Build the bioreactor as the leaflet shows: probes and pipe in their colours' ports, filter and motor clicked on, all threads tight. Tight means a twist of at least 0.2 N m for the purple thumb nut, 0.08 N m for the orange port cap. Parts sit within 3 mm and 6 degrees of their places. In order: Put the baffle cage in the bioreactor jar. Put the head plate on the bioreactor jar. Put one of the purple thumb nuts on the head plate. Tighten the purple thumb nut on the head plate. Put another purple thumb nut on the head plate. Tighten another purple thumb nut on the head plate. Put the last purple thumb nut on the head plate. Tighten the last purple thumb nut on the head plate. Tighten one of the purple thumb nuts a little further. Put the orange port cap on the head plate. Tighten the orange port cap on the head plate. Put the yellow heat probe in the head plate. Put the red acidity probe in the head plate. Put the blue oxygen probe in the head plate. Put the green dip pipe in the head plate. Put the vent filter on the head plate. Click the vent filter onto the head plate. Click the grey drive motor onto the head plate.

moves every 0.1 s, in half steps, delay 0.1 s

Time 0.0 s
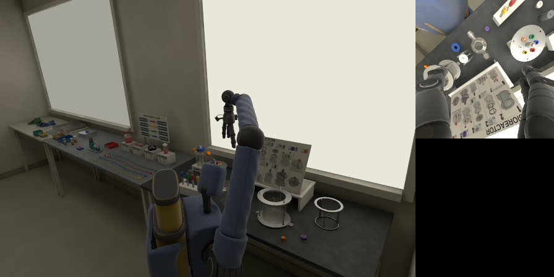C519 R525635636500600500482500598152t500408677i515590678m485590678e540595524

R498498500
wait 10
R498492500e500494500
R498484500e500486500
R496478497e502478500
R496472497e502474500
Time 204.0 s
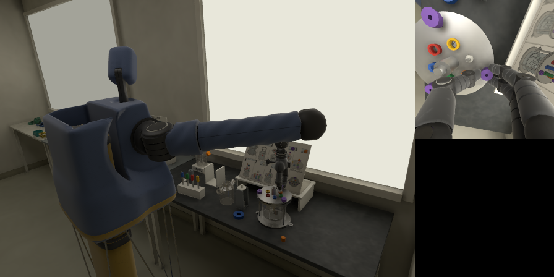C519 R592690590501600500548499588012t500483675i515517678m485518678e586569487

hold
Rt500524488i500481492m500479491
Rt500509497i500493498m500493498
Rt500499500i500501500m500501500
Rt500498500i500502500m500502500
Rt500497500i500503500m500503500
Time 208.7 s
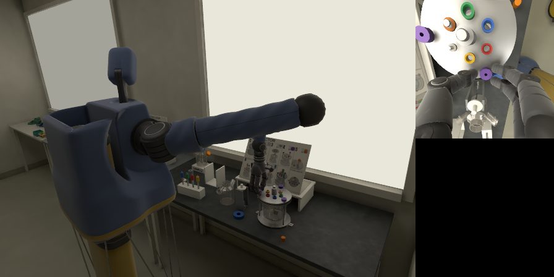C519 R560690581501600500434501425028t500474677i515524678m485524678e584557488

Rt500505499i500496500m500497500
Rt500506499m500496500
Ri500496500
Rt500505500i500496500m500496500
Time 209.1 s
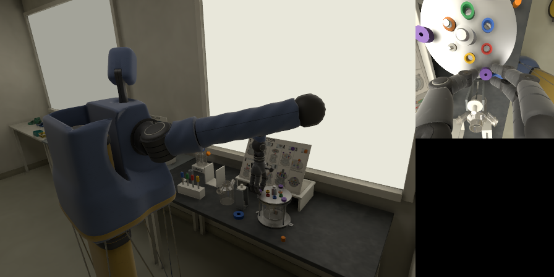C519 R560690581501600500434501425023t500477676i515522678m485522678e584557487

Rt500504500i500496500m500496500
Rt500499500i500496500m500496500
Ri500501500m500496500
Ri500501500m500496500
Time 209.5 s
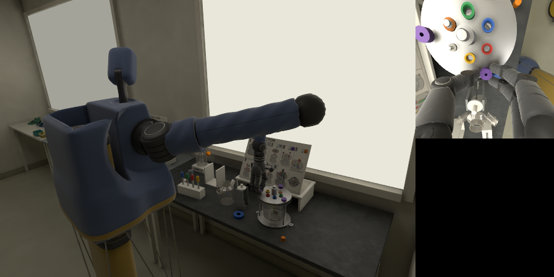C519 R560690581501600500434501425017t500479677i515519678m485518678e584557487

Rt500514495i500490496m500492497
Rt500525490i500481493m500484493
R498496500500506500500t500519493i500486495m500488495
R498496498500540500500t500519492i500485494m500487494e499502494
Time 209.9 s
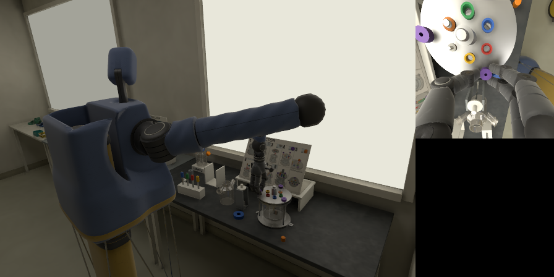C519 R560690581501600500433501426013t500481676i515517677m485516677e584557487

R498496498500576500500t500522490i500483493m500484493
R498496498500594500500t500525488i500480492m500481492
R496496497500596498500t500528485i500478490m500479490e502514488
R497496495500596498500t500531483i500475489m500477489
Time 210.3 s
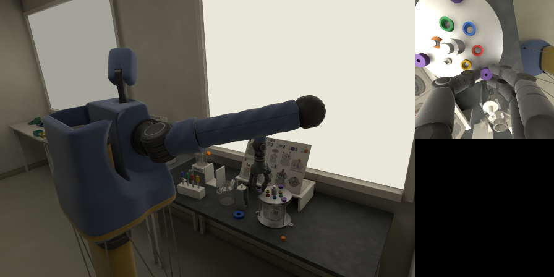C519 R560690581500600500407500463012t500481676i515517677m485515677e584559486

R497496495500596500500t500533482i500474488m500476488e501514490
R497496495500596500500
R494496497500596500500e501512490
R494494497500596498500
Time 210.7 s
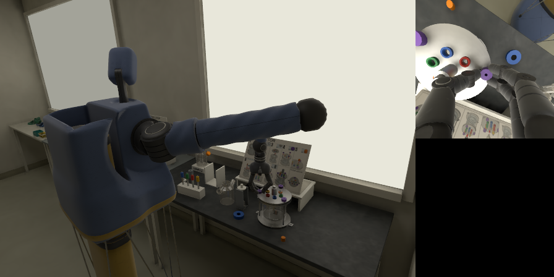C519 R560690580500600500406500533011t500482675i515517677m485515677e585561485

R494494497500596498500
R494496497500596500500e500512490
R492496497500596500500
R492494499500596500500
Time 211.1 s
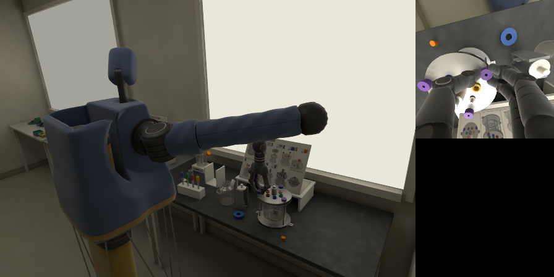C519 R560690580500600500451500587011t500482675i515516677m485515677e585563484

R494496499500596500500e501510494
R494496499500592500500
R494494499500570498500
R498498500500500500500i500476489m500473488
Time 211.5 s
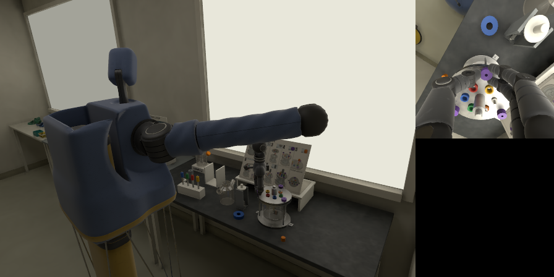C519 R560690580500600501518499598011t500482675i515516677m485517677e585565483

hold
hold
hold
hold
R498496500500506500500e498494500
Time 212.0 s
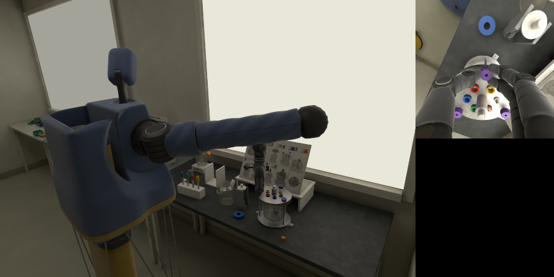C519 R560690580500600501518499598011t500483675i515516677m485516677e585566482

R496496501500534500500
R494496501498558498500
R496496501498544498500
R496496501500520500500
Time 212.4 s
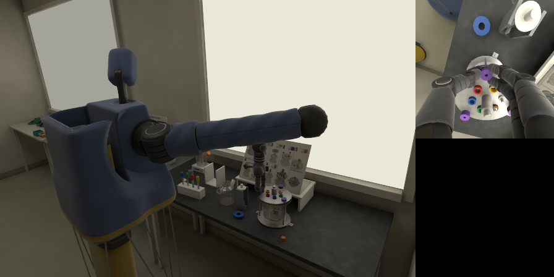C519 R559690580501600501538499592011t500482675i515515677m485517678e585566483

hold
hold
hold
hold
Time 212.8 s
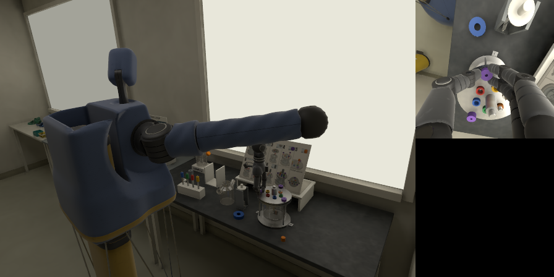C519 R559690580501600501545499589012t500482675i515515677m485517678e585566482

hold
R496494501
Rt500531483m500472486
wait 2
Rt500517493i500488495m500485494
Rt500501500i500499500m500499500
Rt500499500i500501500m500501500
Rt500498500i500503500m500502500
Rt500497499i500504499m500503499
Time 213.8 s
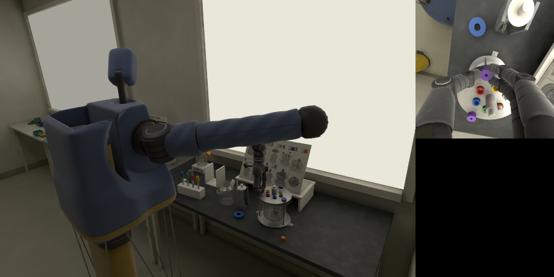C519 R559690580500600501545499589015t500480676i515516678m485519678e585566483

Rt500492500i500509500m500507500
Rt500491500i500511500m500508500
Rt500494501i500508501
Rm500502500
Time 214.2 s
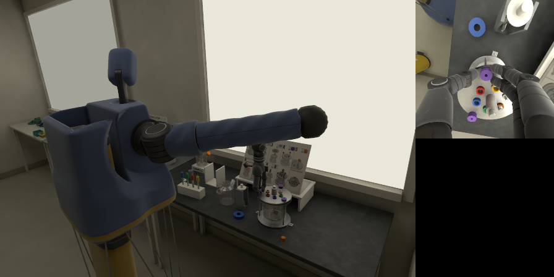C519 R559690580500600501546499589032t500472676i515526677m485527678e585566483

hold
R498486500
R498468500
R494452485500482500500i500499500e492474474
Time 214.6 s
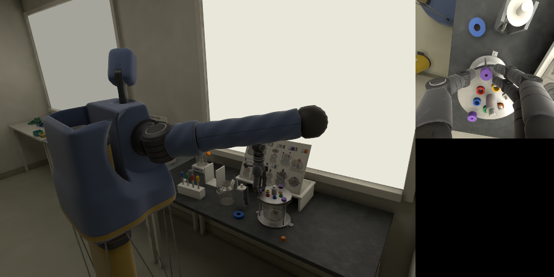C519 R559689580500600501546499589035t500471677i515528678m485528678e585566482

R490448458500450500500
R490458434500426500500
R494482418498416500500
R499500411498416500500e478514408
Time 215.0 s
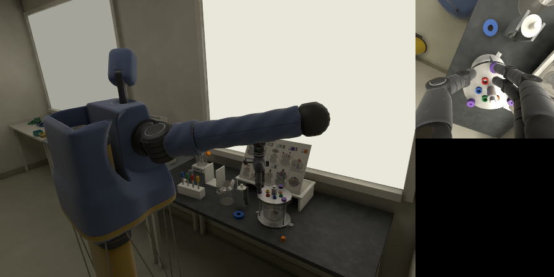C519 R558680570500600501508499600034t500471677i515527678m485528678e581562467

R509512416498418502500e476516407
R516520422498420502500e474526415
R523526429498424500500e474530419
R530530436500426500500e473528427
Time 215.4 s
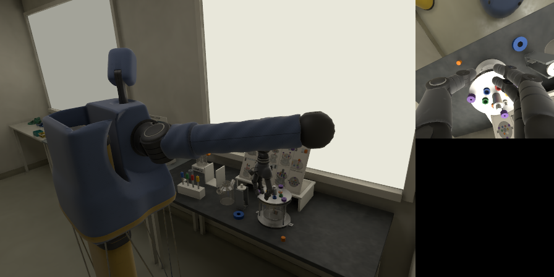C519 R561683552500600500449499586034t500471677i515527678m485528678e576567448

R535532443500426500500
R538536447498426498500
R541542454498426498500
R543546458500426498500e483520465
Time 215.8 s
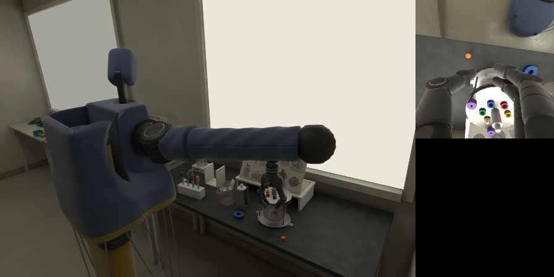C519 R569690541500600500415500553034t500471677i515527678m485528678e572571439

R540554464500426500500e488522474
R537556471500428498500e493522483
R527556480500436498500e496534489
R516548486500446498500e497532491
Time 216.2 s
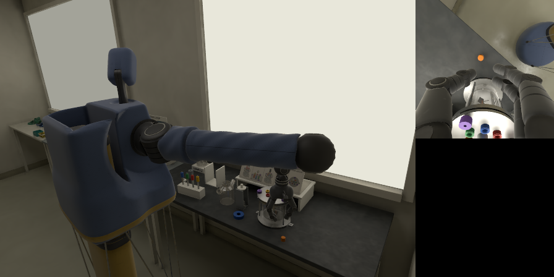C519 R578702533500600500400500501034t500471677i515527678m485528678e570576434

R505540493500458498500
R502524498502470498500
R498512500500484498500
hold
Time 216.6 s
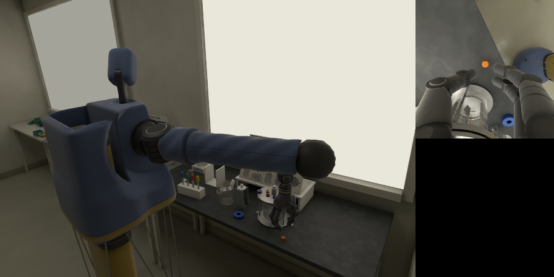C519 R581712531500600500406500467034t500471677i515527678m485528678e570580434

hold
R496500501t500501500m500499500e500494498
R496514499t500503499i500498499m500498499e502506500
R498530500t500510497i500493498m500493498e504520503
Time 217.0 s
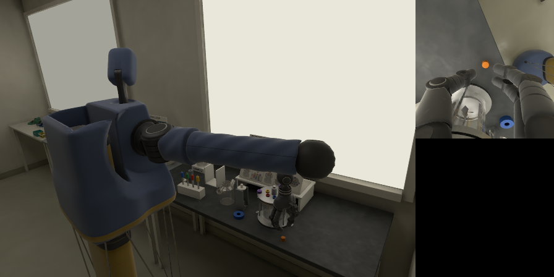C519 R581712531501600500406501466034t500471677i515527678m485528678e571580434

R498548500t500504499i500497499m500497499
R498554502t500509497i500493498m500493498
R496548499t500495502i500503502m500502502
R496540499t500495502
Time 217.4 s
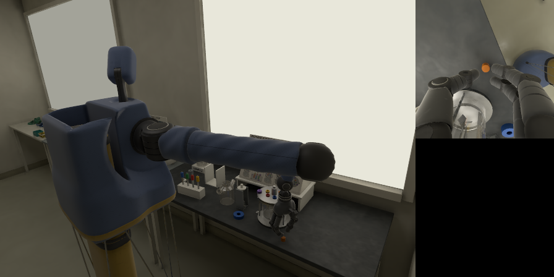C519 R581722531501600500406500466022t500478675i515523676m485523677e572584437

R496526499i500504502m500504502
R496518499m500502500
hold
R498500502
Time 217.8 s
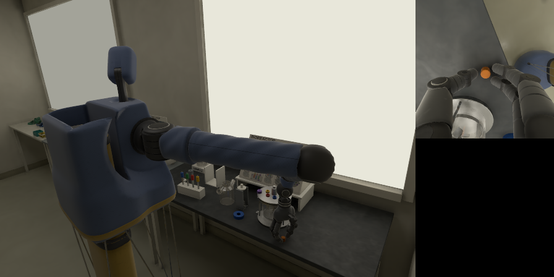C519 R581729531501600500406501466029t500473677i515525678m485525678e573586439

hold
hold
Rt500505500i500495500m500496500
Rm500495500
Rt500505500i500494500
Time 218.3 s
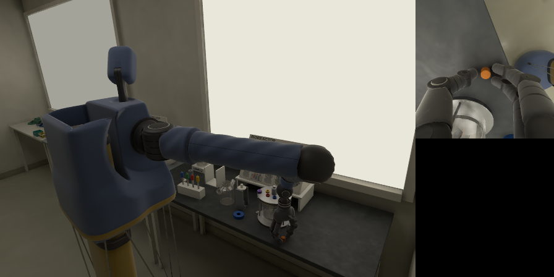C519 R581730531501600500406501466029t500474677i515525678m485525678e573587439

Rt500505500i500494500m500495500
Rt500505500i500494500m500495500
Rt500505500i500494500m500495500
Rt500502500i500498500m500495500
